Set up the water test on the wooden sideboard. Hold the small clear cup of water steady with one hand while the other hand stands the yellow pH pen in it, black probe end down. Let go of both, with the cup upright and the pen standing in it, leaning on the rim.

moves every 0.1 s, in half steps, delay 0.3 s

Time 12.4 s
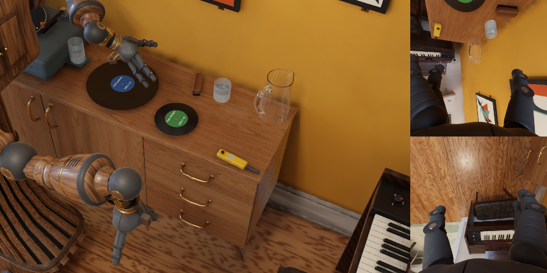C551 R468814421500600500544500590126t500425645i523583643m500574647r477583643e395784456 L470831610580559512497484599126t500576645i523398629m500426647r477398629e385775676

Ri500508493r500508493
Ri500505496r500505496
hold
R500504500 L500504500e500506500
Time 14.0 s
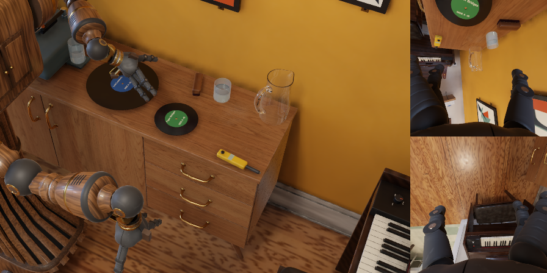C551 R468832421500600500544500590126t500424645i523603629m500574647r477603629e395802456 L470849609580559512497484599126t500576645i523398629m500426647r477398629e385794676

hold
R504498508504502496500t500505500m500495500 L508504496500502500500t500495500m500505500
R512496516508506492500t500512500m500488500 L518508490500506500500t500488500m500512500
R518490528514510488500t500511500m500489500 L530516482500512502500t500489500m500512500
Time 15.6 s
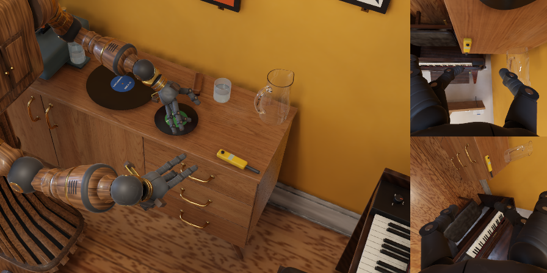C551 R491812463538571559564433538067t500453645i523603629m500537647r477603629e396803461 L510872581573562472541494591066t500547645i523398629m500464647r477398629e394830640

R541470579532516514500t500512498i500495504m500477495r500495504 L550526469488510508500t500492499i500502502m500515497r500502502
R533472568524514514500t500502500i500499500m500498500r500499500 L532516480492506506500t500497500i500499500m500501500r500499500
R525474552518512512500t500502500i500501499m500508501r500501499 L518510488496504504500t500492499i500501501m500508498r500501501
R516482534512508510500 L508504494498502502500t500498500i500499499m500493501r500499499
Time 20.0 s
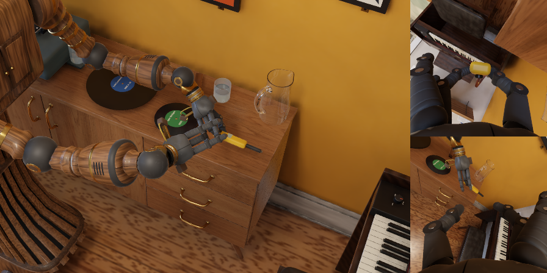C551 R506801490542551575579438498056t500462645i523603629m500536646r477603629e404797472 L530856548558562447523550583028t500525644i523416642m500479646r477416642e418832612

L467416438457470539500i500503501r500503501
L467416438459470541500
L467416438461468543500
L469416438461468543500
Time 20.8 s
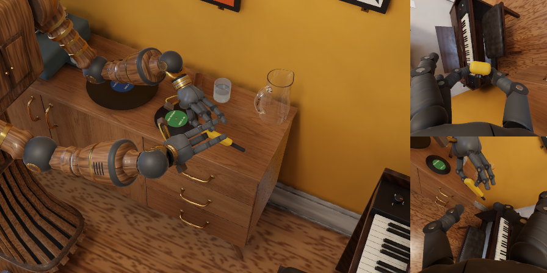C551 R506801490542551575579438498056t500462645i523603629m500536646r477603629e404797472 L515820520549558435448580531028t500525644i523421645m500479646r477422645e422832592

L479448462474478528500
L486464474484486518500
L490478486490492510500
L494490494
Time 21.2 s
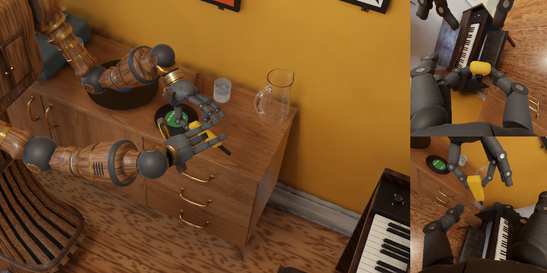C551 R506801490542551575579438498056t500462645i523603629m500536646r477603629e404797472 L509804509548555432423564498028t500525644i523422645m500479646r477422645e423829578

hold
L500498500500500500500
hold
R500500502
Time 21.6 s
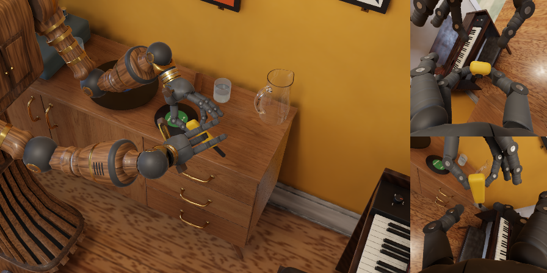C551 R506801490542551575579438498056t500462645i523603629m500536646r477603629e404797472 L508802508548555431422562494028t500525644i523422645m500479646r477422645e423829575

R504504510
R508510522498502500500t500504500m500496500
R512518534496504500500t500503500i500499501r500499501
R519522542494502500500t500509499i500496504m500486498r500496504
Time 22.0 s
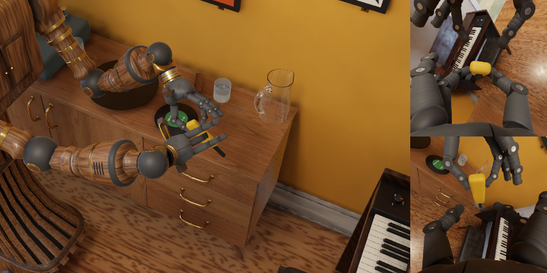C551 R506801491542551575579438498056t500462645i523603629m500536646r477603629e404797473 L508802507548555431421562494028t500525644i523422645m500479646r477422645e423829575

R519522540496502500500t500502500i500501500m500497500r500501500
R516520534t500509499i500497502m500489498r500497502
R512518524t500502500i500501499m500499501r500501499
R508512520t500504500m500497501r500502498 L498498498500500500500
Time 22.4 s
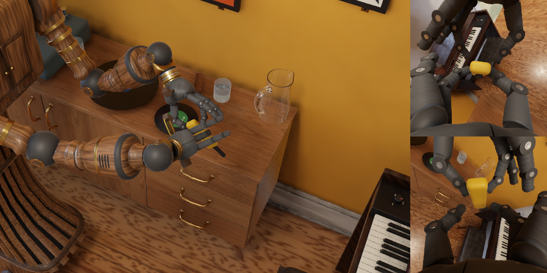C551 R510806499543554572579438499041t500468644i523601631m500527645r477601631e405797479 L508802508548555431421562494028t500525644i523422645m500479646r477422645e423829575

R504506514t500504501m500503502
R500502508i500501499m500502501
Rt500504500
Rt500505500
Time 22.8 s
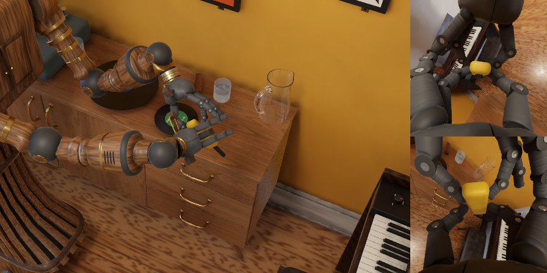C551 R513809503544553572579438497035t500473645i523603629m500525647r477599632e405796481 L508803508549555432421561493028t500525644i523419644m500479646r477422645e423829576

Rt500505500
Rt500506498i500498501m500489497r500502498
Rt500512496i500495504m500478493r500499501
Rt500518493i500492507m500471488r500496503
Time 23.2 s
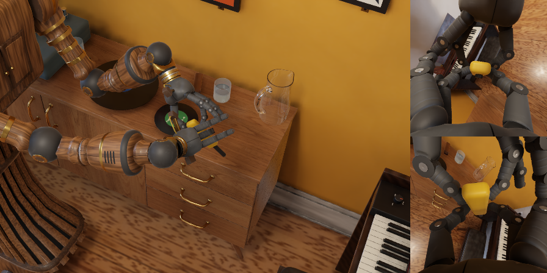C551 R512809503544553572579438497032t500476645i523603629m500526647r477599632e405796481 L508802508549554432421561493028t500525644i523420644m500479646r477422645e423829576

Rt500518493i500491507m500473489r500494505
Rt500520492i500491507m500472488r500494505
Rm500472489r500493505 Lt500486496m500520493
Rr500496503 Lt500495499i500501500m500507498
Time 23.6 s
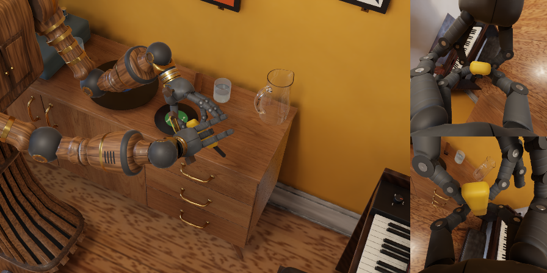C551 R513809503544553572579438497028t500477645i523598633m500522646r477596635e405796481 L508802508549554432421561493028t500525644i523421644m500479646r477422645e423829576

L498496498t500501500i500499500m500499500
L498496500t500502500i500499500m500498500
Ri500493505r500500499 L498496500t500500499m500501500
L494494504t500501500i500501500m500500499
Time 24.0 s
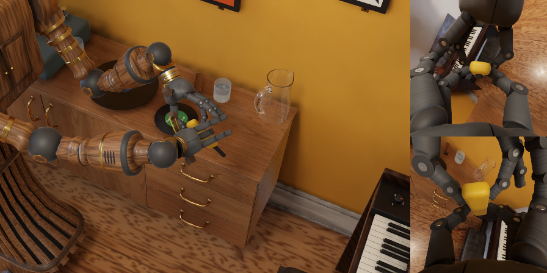C551 R513809503544553572579438497028t500477644i523595635m500523646r477589640e405796481 L508802508549554432421561493031t500526645i523421644m500478646r477422645e423829576

Rt500519493i500495503r500499501 L490490510t500506500i500497499m500493500r500496498
Rr500494503 L482480524t500517500i500488493m500482500r500487493
L473470540t500506500i500485491m500493500r500486492
Ri500497502r500497502 L471472556500494502500t500509500i500487491m500491500r500487491
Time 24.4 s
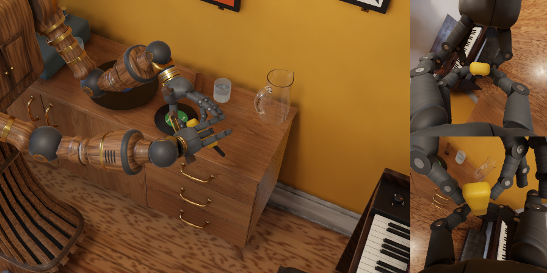C551 R512809503544554572579438498028t500477644i523588641m500523646r477589640e406796481 L506801510548555432421561494039t500530644i523417643m500473646r477420644e423829576

Ri500496502r500496502 L475486566500488504500t500513500i500489492m500488500r500489492
L487514576498478508500t500522500i500492494m500479500r500490493
Rr500499500 L499538582496466512500t500524500m500476500r500493495
R496500500502500504500i500498501r500499500 L505554582496460512500
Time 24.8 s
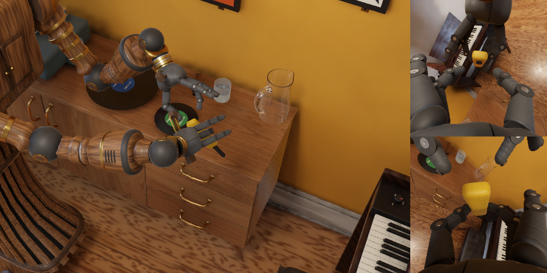C551 R512809503544554572579438498028t500477644i523585642m500523646r477583643e406796481 L501796521551555434421561490061t500540645i523403633m500461646r477405635e425830588

R492500500504502510500i500497501r500498501 L507562582494458510500t500511500i500499499
R486498500508506518500 L509564582494456510500r500499499
R478498502514508526500 L511564580494456510500t500502500r500498498
R468500504520512534500i500498501r500498500 L511564580492456508500m500499500
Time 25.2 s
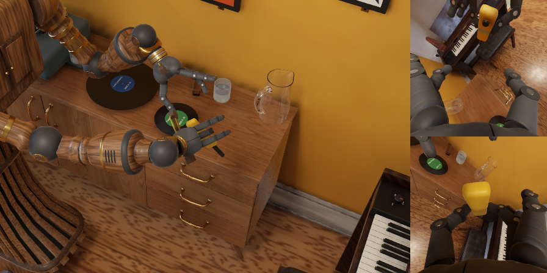C551 R511809503542554573582443496028t500477644i523580644m500523646r477579645e406796481 L503809542564559451423552462108t500563645i523398630m500438647r477399631e418833608

R462500505525514540500 L511566580490456506500
R460502507531514542500 L509566580490456504500
R462502507533514542500 L509566580490456504500
R468502504528512534500 L511566580490456502500r500497497
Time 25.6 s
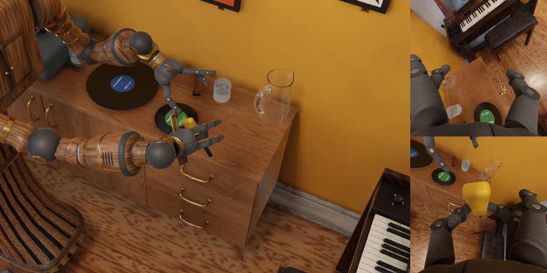C551 R505809504536553577592464482028t500477644i523579645m500523646r477577645e404799481 L506822558573560468436544438110t500564645i523399630m500437647r477399631e409833624

R476500502522508526500 L513564580490456500500
R484500502516506516500 L511566580490458498500
R490500500510504510500 L511566582488460496500
R494500500 L511564582488462494500
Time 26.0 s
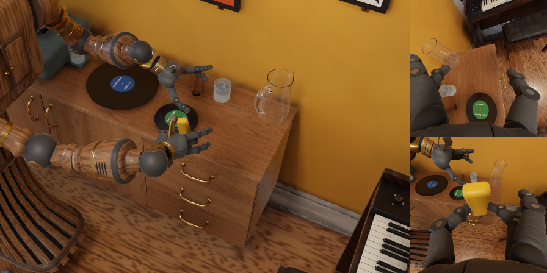C551 R498809506530543585595496468028t500477644i523578645m500523646r477577645e400804480 L509839578580560491463536415110t500565645i523399630m500437647r477399631e401832634

R498498502502500500500 L511564580488462494500
L511566580488462494500
L511566580488462494500
R500498498 L511564580488464492500
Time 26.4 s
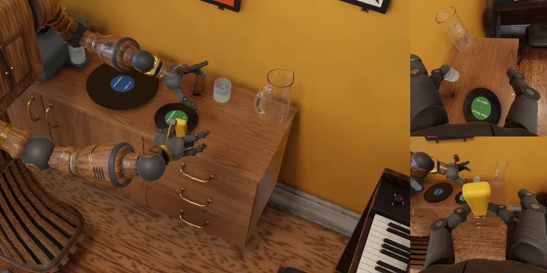C551 R497809506530541586594500467028t500477644i523578645m500523646r477577645e399806480 L512852594582557507487529405110t500565645i523399630m500437647r477399631e396829641

L509564582486464492500
L509564580486466492500
L509560576486466492500
L509550564486470492500
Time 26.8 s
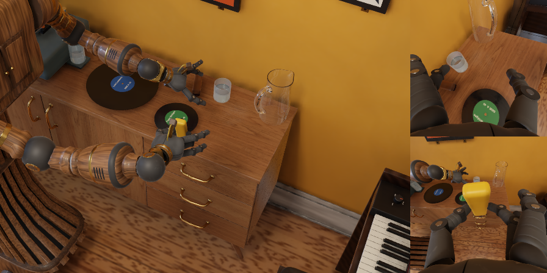C551 R497809506530540586594500467028t500477644i523578645m500523646r477577645e399806480 L515866613580555524515519403110t500565645i523399630m500437647r477399631e394829643

L507538548490476494500
L504526534494484496500
L502514520496490496500
L500506510
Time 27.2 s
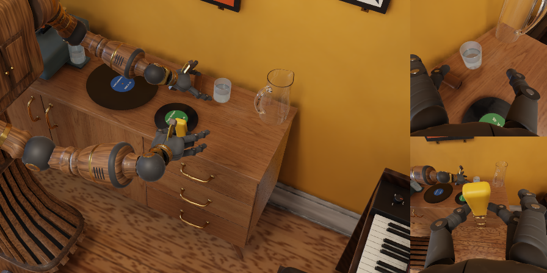C551 R497809506530541586594500467028t500477644i523578645m500523646r477577645e399806480 L517878627576554536537508408110t500565645i523399630m500437647r477399631e396829641

L500500502498498500500
hold
hold
hold
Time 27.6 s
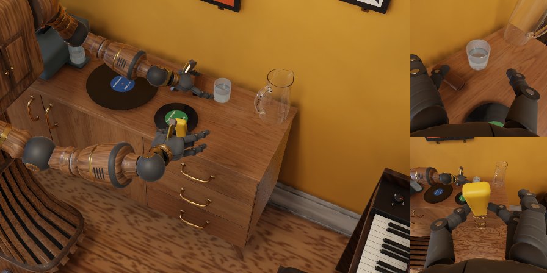C551 R497809506530540586594500467028t500477644i523578645m500523646r477577645e399806480 L517880630576553538542505409110t500565645i523399630m500437647r477399631e396829641

Lt500502501i500502502m500498501r500501501
Lt500505501i500510508m500495501r500509507
Lt500509500i500521513m500492500r500519512
Lt500509499i500520512m500492499r500519511
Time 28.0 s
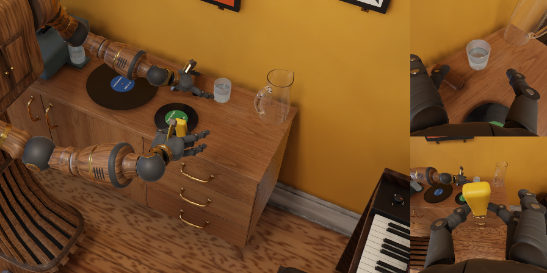C551 R497809506530540586594500467028t500477644i523578645m500523646r477577645e399806480 L517880630575554538542505409113t500566645i523400632m500435647r477400632e396829641

Li500517508r500518508
Lr500510505
Lt500501500i500505502m500499500
hold
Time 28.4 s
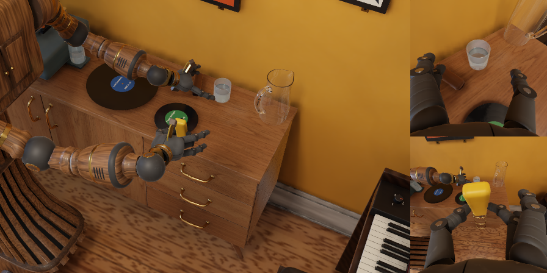C551 R497809506530540586594500467028t500477644i523578645m500523646r477577645e399806480 L517880630575554538542505409126t500575645i523423645m500427646r477423645e396829641

L500500500t500495500i500506500m500505500r500506500
L506506504t500488500i500513500m500513500r500513500
L514512508t500488500i500512500m500512500
L526522516t500490500i500512500m500512500r500511500
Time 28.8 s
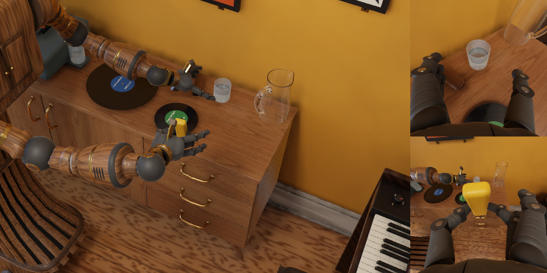C551 R497809506530540586594500467028t500477644i523578645m500523646r477577645e399806480 L518880630575554538542505409125t500573645i523429647m500430647r477429647e396829641

L536530521t500493500i500505500m500505500r500504500
L540534523t500494500i500505500m500505500r500504500
L540534521t500494500i500504500m500503500r500504500
L534530520t500500499i500503500r500504500
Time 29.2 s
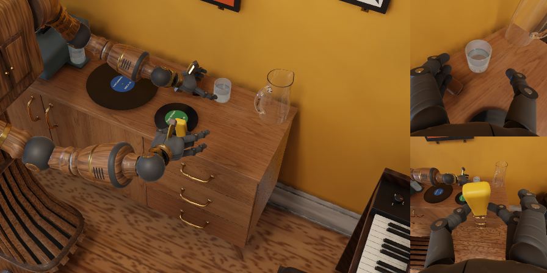C551 R497809506530540586594499467028t500477644i523578645m500523646r477577645e399806480 L523885633575554538542505409102t500562645i523442647m500442647r477441647e401830637

L528524516t500499499r500503500
L526522516t500501500r500499500
L526522514t500497500i500503500m500503500r500502500
L522516512i500504500r500503500
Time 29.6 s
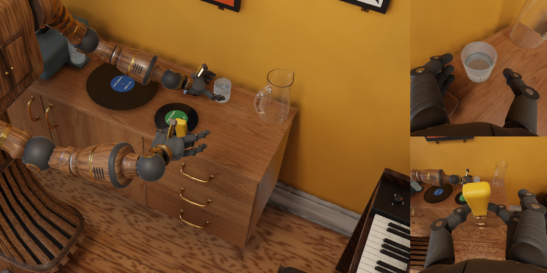C551 R497809506530541586594500467028t500477644i523578645m500523646r477577645e399806480 L532892638576554538542505409096t500558645i523445647m500445647r477445647e408830632

Rt500518493m500471487 L516510508t500495500i500505500m500505500r500504500
L508504504t500495500i500505500m500505500r500504500
L500502502i500505500m500505500r500505500
Lt500497500i500505500m500505500
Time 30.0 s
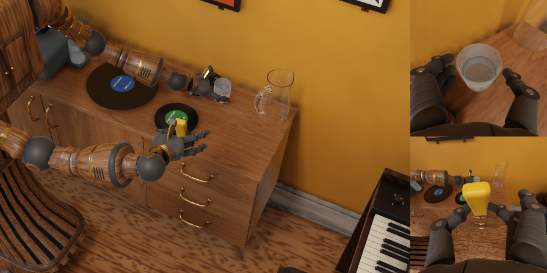C551 R497809506530541586594500467028t500477644i523578645m500523646r477577645e399806480 L536896640576553538542505409090t500556645i523449646m500448647r477447647e414830627

Lt500497500i500505500m500505500r500505500
Lt500497500i500505500m500505500r500505500
Lt500496500i500505500m500505500r500505500
Lt500496500i500505500m500505500r500505500
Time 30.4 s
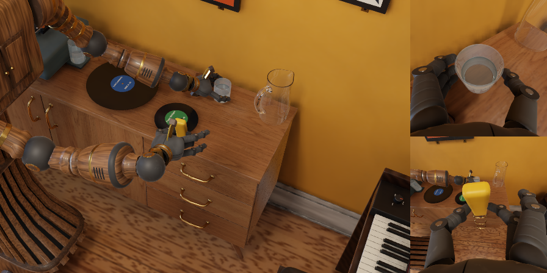C551 R497809506530540586594500467028t500477644i523578645m500523646r477577645e399806480 L536896640576554538542505409079t500552645i523455646m500455647r477453647e415830627

Lt500495500i500505500m500505500r500505500
Li500505500m500505500r500505500
Lt500496500i500505500m500501500r500505500
Lt500495500i500505500m500499500r500505500
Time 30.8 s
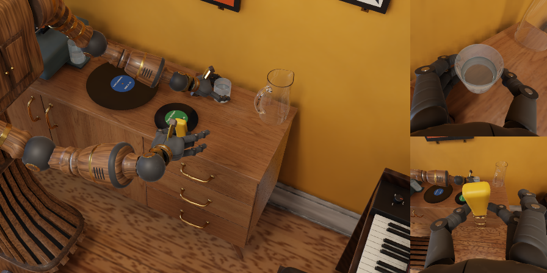C551 R497809506530540586594500467028t500477644i523578645m500523646r477577645e399806480 L536896640575554538542505409071t500548645i523460646m500459647r477458647e415830627

Li500505500r500505500
Lt500499500i500501500m500501500r500501500
Lt500495500i500503500m500504500r500502500
L500496500t500489499i500505499m500506499r500505499
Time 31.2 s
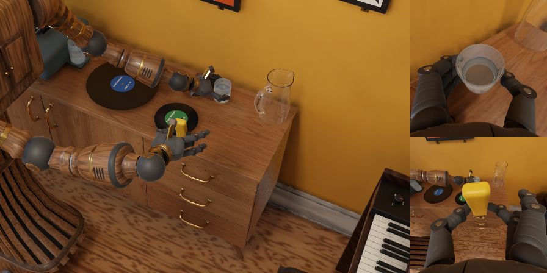C551 R497809506530540586594500467028t500477644i523578645m500523646r477577645e399806480 L536896640575554538542505409067t500545645i523464647m500460647r477462647e415830627

L500490500t500486498i500507499m500507499r500507499
L500482500i500507499
L500466500t500486498i500508499m500507499r500508499
L498452502
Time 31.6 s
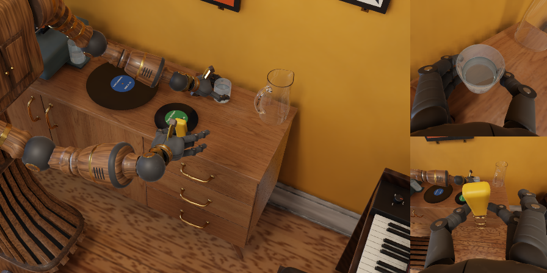C551 R497809506530540586594500467028t500477644i523578645m500523646r477577645e399806480 L537896640575554538542505409064t500544645i523464646m500462646r477463647e415830628

L498440498
L500434492500502498500
L496436478500508500500
L489442462500512500500
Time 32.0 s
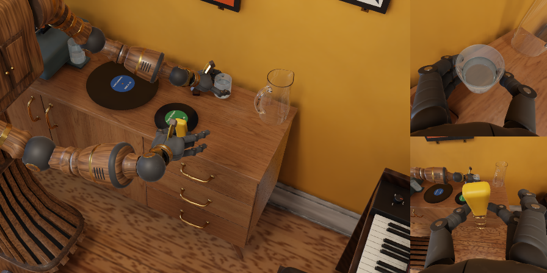C551 R497809506530540586594500467028t500477644i523578645m500523646r477577645e399806480 L537884640576553538542505409064t500543645i523464646m500462646r477463647e412828633

L481452440500518500500
L473462424500524500500
L471472412500526500500
L471480406500528500500
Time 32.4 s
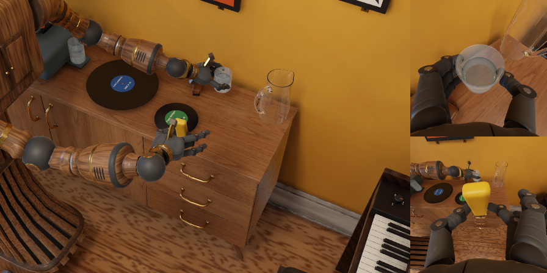C551 R497809506530540586594500467028t500477644i523578645m500523646r477577645e399806480 L534874631579554531533505406064t500543645i523464646m500462646r477463647e408826640

L473482406500530500500
L471484406500530500500
L473484406500530500500
L471484406500530500500
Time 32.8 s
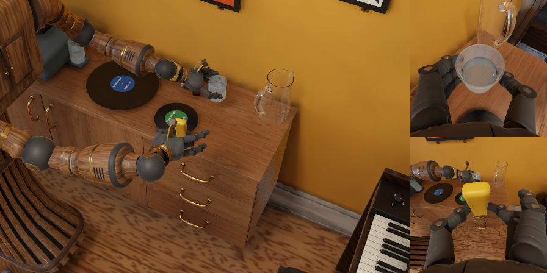C551 R497809506530540586594500467028t500477644i523578645m500523646r477577645e399806480 L527868608584554511510506401064t500543645i523464646m500462646r477463647e402829639

L471482406500530500500
L473482406498530500500
L473484406498530500500
L473484406500530500500
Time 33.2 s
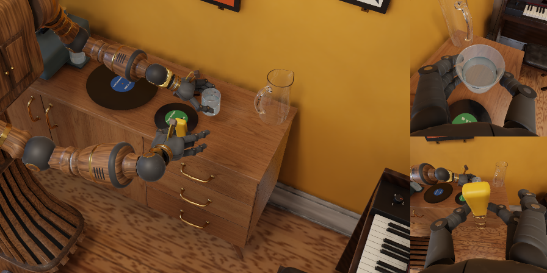C551 R497809506530540586594500467028t500477644i523578645m500523646r477577645e399806480 L521866590584554495490506401064t500543645i523464646m500462646r477463647e397833634

L473482404500530500500
L473482404498530500500
L473482406498530500500
L473482406500530500500
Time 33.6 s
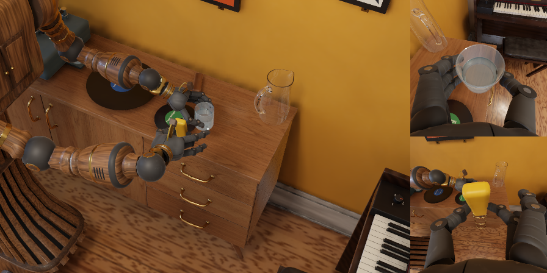C551 R497809506530541586594500467028t500477644i523578645m500523646r477577645e399806480 L515862568581554476468506405064t500543645i523464646m500462646r477463647e393838624

L473484406500530500500
L473484406500530500500
L475482406498530500500
L475482408498528500500
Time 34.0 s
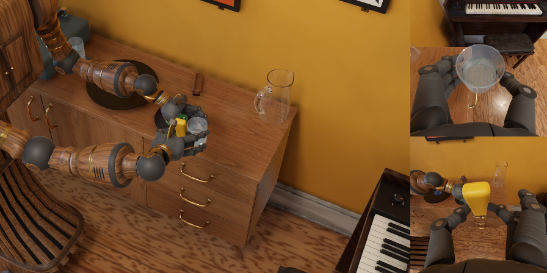C551 R497809506530541586594500467028t500477644i523578645m500523646r477577645e399806480 L508859544572554457446506416064t500543645i523464646m500462646r477463647e391841611

L475484414500526500500
L477486422500524502500
L481488436500522500500
L485490452500516500500
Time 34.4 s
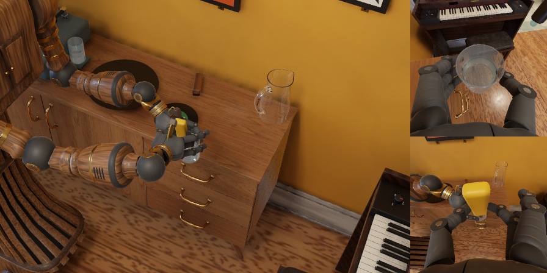C551 R497809506530540586594500467028t500477644i523578645m500523646r477577645e399806480 L502855524562554443430506429064t500543645i523464646m500462646r477463647e391843596

L492492470500510500500
L494496482498506500500
L496498492498504500500
hold
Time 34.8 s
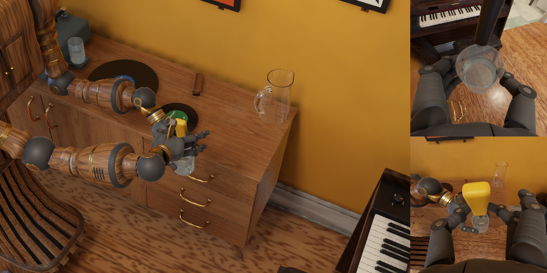C551 R497809506530540586594500467028t500477644i523578645m500523646r477577645e399806480 L500854515556554437423506437064t500543645i523464646m500462646r477463647e392842588

hold
hold
hold
hold
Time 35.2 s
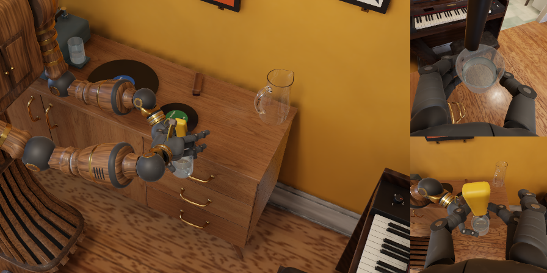C551 R497809506530540586594500467028t500477644i523578645m500523646r477577645e399806480 L499854514555553436422506438064t500543645i523464646m500462646r477463647e392842588

L498496502
hold
hold
hold
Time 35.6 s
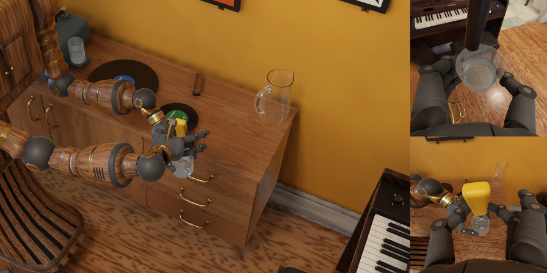C551 R497809506530540586594500467028t500477644i523578645m500523646r477577645e399806480 L499853514555553436422506438064t500543645i523464646m500462646r477463647e392842588

R498510502
R498522502
R498536502502502500500
R498546502
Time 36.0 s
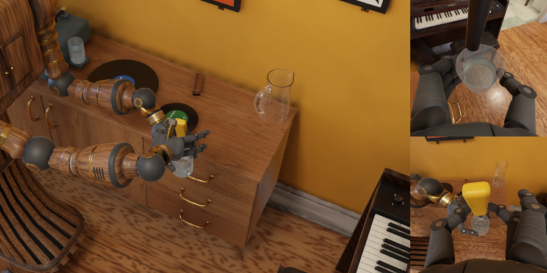C551 R497810506530541586594500467028t500477644i523578645m500523646r477577645e399806480 L499853514555553436422506438064t500543645i523464646m500462646r477463647e392842588

R496554504502502502500
R496552504502504502500
R496550502504504500500
R496546500506502498500
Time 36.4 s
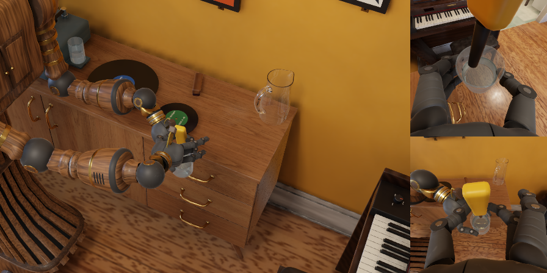C551 R497822506532539586594501465028t500477644i523578645m500523646r477577645e397809480 L499853514555553436422506438064t500543645i523464646m500462646r477463647e392842588

R496538498508500498500
R498532496512500496500
R498528492514502496500
R496524492514502496500
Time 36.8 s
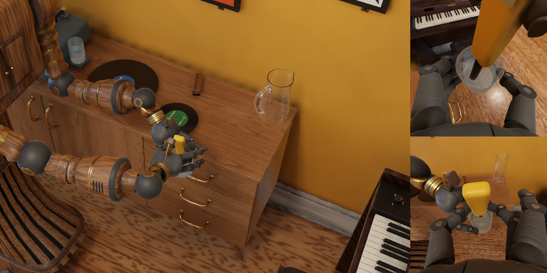C551 R496830507533535588593502464028t500477644i523578645m500523646r477577645e395812480 L499853514555553436422506438064t500543645i523464646m500462646r477463647e392842588

R496518494510500496500
R496512496508500496500
R498506498
hold
